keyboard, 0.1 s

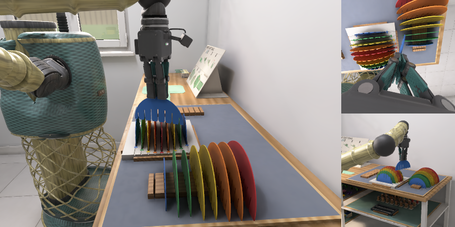R -35 147 506, 0 100 -1, -33 -1 -94, 1. Camera 364, 0 38 93, 100 1 0

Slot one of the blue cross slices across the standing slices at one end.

> d1 f1 w11 q6 x1
